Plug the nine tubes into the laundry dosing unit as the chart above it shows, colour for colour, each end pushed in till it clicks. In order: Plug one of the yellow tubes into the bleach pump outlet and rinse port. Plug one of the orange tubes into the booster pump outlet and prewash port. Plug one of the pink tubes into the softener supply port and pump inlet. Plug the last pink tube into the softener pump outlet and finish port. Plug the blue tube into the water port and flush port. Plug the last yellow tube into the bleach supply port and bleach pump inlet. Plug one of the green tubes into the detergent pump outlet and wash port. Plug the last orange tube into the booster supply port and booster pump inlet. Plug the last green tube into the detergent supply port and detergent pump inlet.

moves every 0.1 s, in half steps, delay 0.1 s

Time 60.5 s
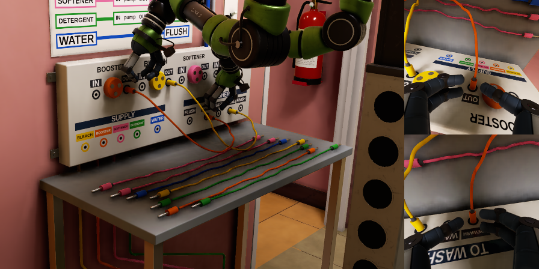C517 R521601673473596512431490429024t500479630i512520631m488520630e601530618 L468565608482594527443512419024t500522630i512480631m488480631e537531538

R550484454502544500500 L554492429508456502500
R550486456502544500500 L526510425506456502500
R550488460500544500500 L498526424504456500500
R549492472500544500500 L470542424502456500500
R549496488500544500500 L452552426500454500500
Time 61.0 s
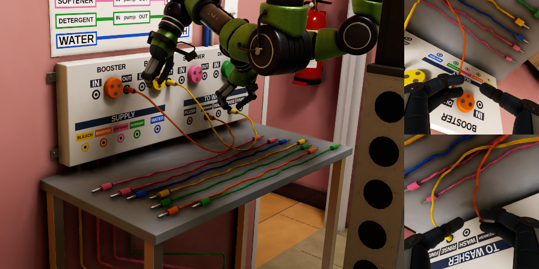C517 R533597665478595522411490456024t500479630i512520631m488520630e609531614 L472568591471593523473516405024t500521629i512480631m488480631e544532528

R550504508500546500500 L444558425498456498500
R551510525500546500500 L442558427496456498500
R548512536500544500500 L444558425496456498500
R548514542502544500500 L444558427496454498500
R548514542502544500500 L447558433498454498500
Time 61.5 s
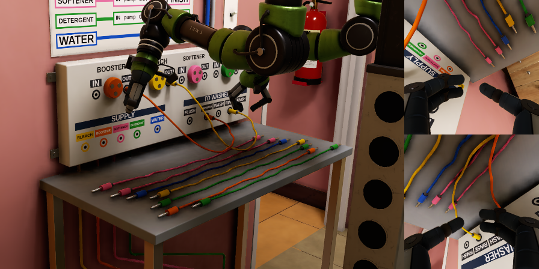C517 R544600670487595528401489490024t500479630i512520631m488520630e610532614 L459581574467594511508514401024t500521629i512480631m488480631e542532530

R546518540502546500500 L453560444498456498500
R538522532502544500500 L466566458498456498500
R527528525502544500500 L475572475498456498500
R513536517502544502500 L486576491498456498500
R505542510502546502500 L492578500498456500500
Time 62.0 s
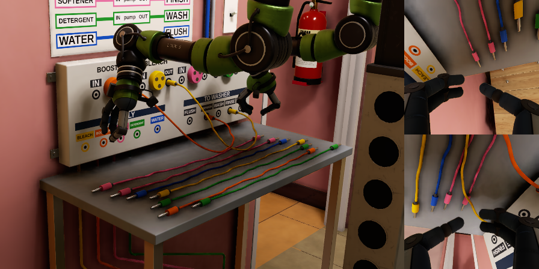C517 R551605677497595532404489525024t500479630i512520631m488520630e606531618 L451597565468595498542513410024t500521629i512480631m488480631e533531535

R500546506502546502500 L496580504498456500500
R496546504500544500500 L496578506500456500500
R496544504500540500500 L496572506500460500500
R496538502500534500500 L496562506500464502500
R498528500500526502500 L498546504500474502500
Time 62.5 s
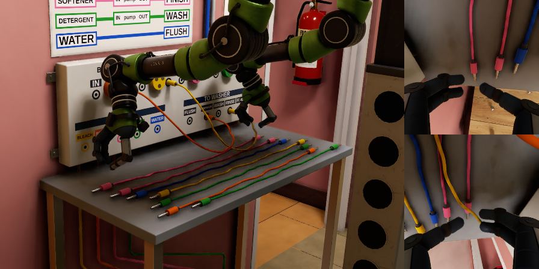C517 R551617679509594532418488556024t500479630i512520631m488520630e597529624 L449616566470594486570512430024t500521629i512480631m488480631e522528542

R500518500500518502500 L500530502502482500500
hold
hold
L502498498500500500500
hold
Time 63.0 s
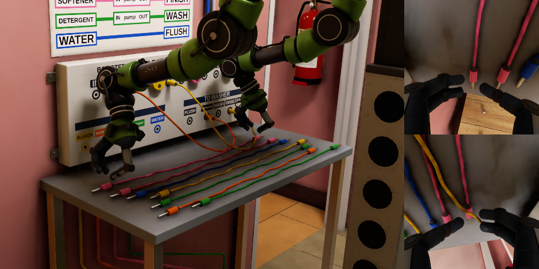C517 R551618679510594532422488561024t500479630i512520631m488520630e595528626 L449619566471594485574512434024t500521629i512480631m488480631e518527544

hold
hold
hold
L500498502
hold
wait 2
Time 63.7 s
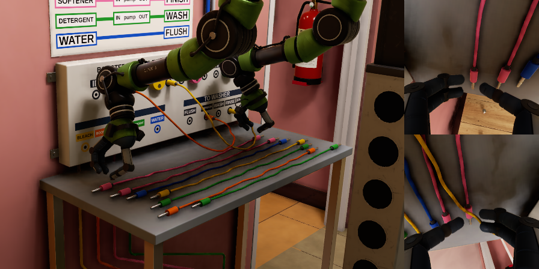C517 R550618679510594532422488561024t500479630i512520631m488520630e595528626 L449619567471594485574512434024t500521629i512480631m488480631e518527545

R509496510 L502502500500502502500t500501500i500498500m500499500
R521494523500502500500 L502504500500504502500
R536492542 L504508502498508502500
R543494552 L504510502498510502500
R543508552m500500501 L504512504498512502500
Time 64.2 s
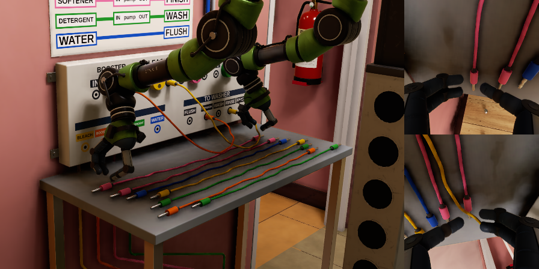C517 R555617685510594531422488562024t500479630i512520631m488521630e597528627 L449620567469594485571512431026t500522629i512479631m488479631e518527545

R538526542 L502512504500514502500
R523536523 L502512502
R506538504m500499500 L502512500500506500500
R489528483 L502512500
R476516467 L502512500
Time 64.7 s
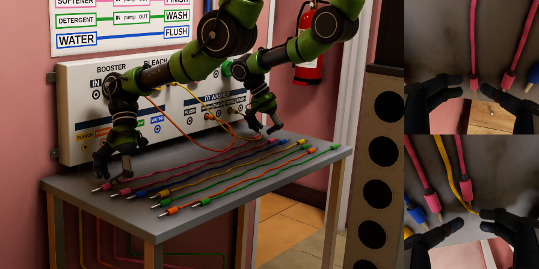C517 R559624690510594532422488561024t500479630i512520631m488520631e595527631 L449623568468594487566512426026t500522629i512478631m488479631e518526546

R468506458 L502512498
R466504456 L502510498
R470504460 L502510498
R476508467 L500510498
R485510477500500500500 L502510498
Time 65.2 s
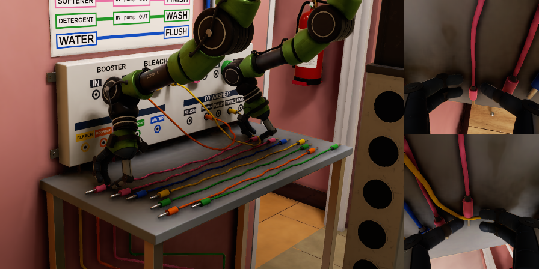C517 R552626681510594532422488562024t500479630i512520631m488520631e592526630 L449626568468594487566512426026t500522629i512478631m488479631e516525547

R493512486 L500508500
Lt500501501
Rt500499500i500500499
Rt500498501m500500499 Lt500502502
Rt500497501
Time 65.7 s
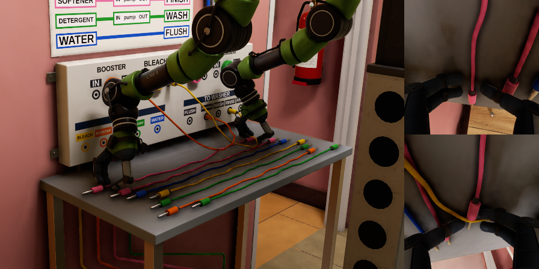C517 R551627680510594532423487562022t500481628i512520630m488521631e591526630 L449626568468594486566512426025t500521628i512478631m488479631e515525548

Rt500497502i500499500 Lt500502503
Rt500496502m500499500
Rt500496503 Lt500502503
hold
R502500498t500496503
R504492498t500495503 Lt500503503
R506480500500502500500
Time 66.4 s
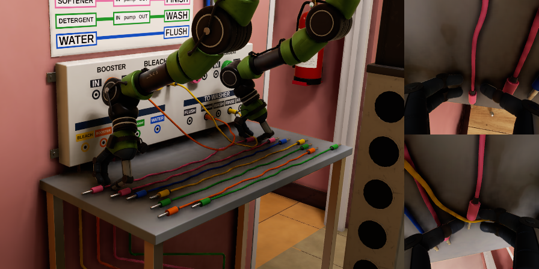C517 R551626680510594532422488562023t500480629i512520630m488520630e591526630 L449626568468594486566511426026t500522629i512478631m488479631e515525548

R504468500500504500500
R492466496500514500500t500501500
R481470489500522500500t500503499
R471478481500532498500
R467482478500534498500t500502499m500501501 Lt500503503
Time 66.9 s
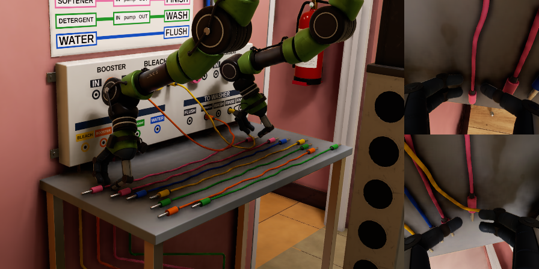C517 R550621678513594530429488569024t500478630i512519630m488519630e591526629 L449626568468594486566511426026t500522629i512478631m488479631e515525548

R473488481500530500500i500501501
R481492485500522500500m500502501
Ri500501500m500501500
R496498496
Lt500503503
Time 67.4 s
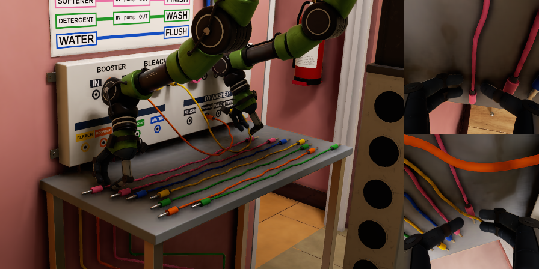C517 R545619675519594528442488581024t500479630i512520631m488520631e588525630 L449626568468594486566511426026t500522629i512478631m488479631e515525548

hold
hold
hold
hold
hold
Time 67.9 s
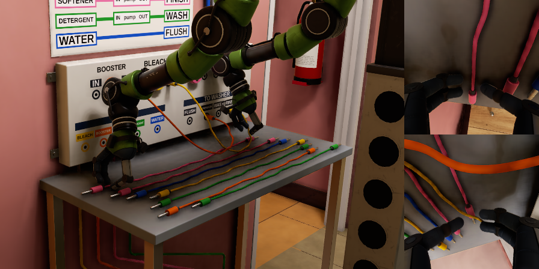C517 R545619675519594527442488581024t500479630i512520630m488520631e588525631 L449626568468594486566511426026t500522629i512478631m488479631e515525548

hold
hold
hold
R492504494500496500500 L500506496502498502500t500501502i500502500m500501500
R485508487500488502500 L498502494502496502500t500498499i500502499m500502499
R473512483500480502500 L494498492502492500500t500494497i500505498m500505498
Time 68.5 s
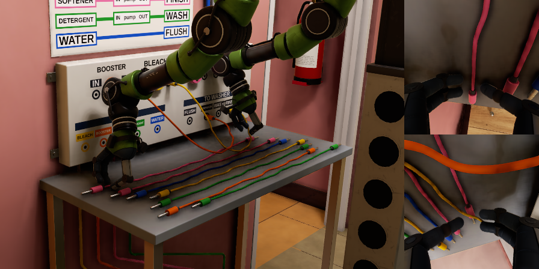C517 R544619675518594528441488580024t500479630i512520630m488520631e587524630 L449626568468594486567512426025t500522629i512479631m488479631e515525547

R469518478500476500500 L493492490504488498500t500499500i500501500m500501500
R475524483500480500500 L491488488t500501501i500499501m500499501
R489530487500488500500 L491490486502492500500
R504526498500494502500 L491494486
R516520507 L491498488
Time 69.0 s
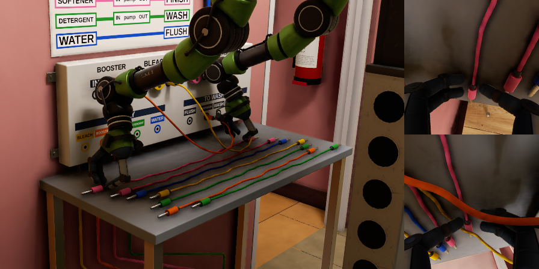C517 R539624671514594530431488571024t500479630i512520630m488520631e582522631 L447625565470594486571512431023t500521629i512480631m488480631e514525546

R521510513 L491500488
R525504515 L491502488
R525502515 L492506492
R523504515 L496508496
R517506511t500499500 L500510498
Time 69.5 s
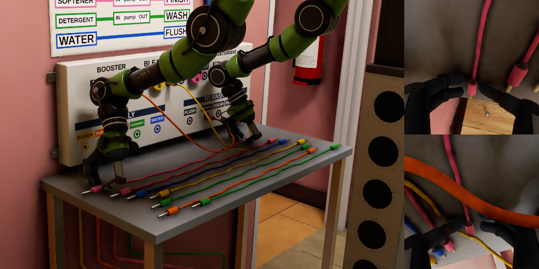C517 R543626674513595530430488571023t500480629i512520630m488520631e584523632 L445626563470594486572512431023t500521629i512480631m488480631e511524547

R512506509 L502508498
R506506504 Lt500501501
Rt500497502 L502506500
hold
Rt500496503 Lt500503503
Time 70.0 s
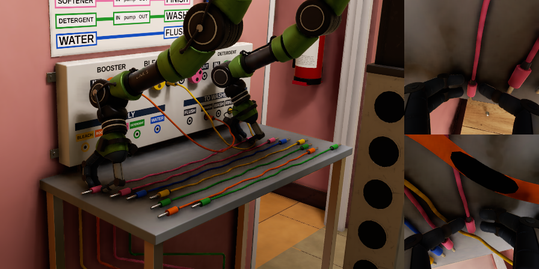C517 R545627676513595530430488571022t500481628i512520630m488520631e584523632 L444627563470594485572512431022t500519628i512480631m488480631e510523547

hold
Rt500495504 Lt500504503
Lt500504503
hold
Rt500495504 L504506502t500504504
Rt500501503i500496500m500495500 Lt500499503i500504500m500504500
Rt500503501i500495500 L506506502t500497502i500505500m500505500
Rt500504501i500495500m500495500 Lt500496501i500505500m500505500
